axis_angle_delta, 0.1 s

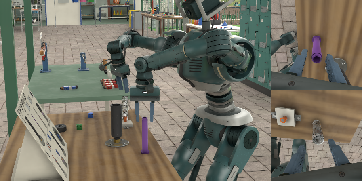R 273 -316 154, -20 0 -98, 0 -100 0, 52. L 427 142 139, 1 0 -100, 85 -52 1, 42. Base. Camera 1274 1575 608, -48 -85 -21, -87 49 -1

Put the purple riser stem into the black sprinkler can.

right position: 0.0 0.0 0.0
left rotation: -0.52 -0.85 -0.07 0.1; gripper: 1.7
base: 0.0 0.0 0.0
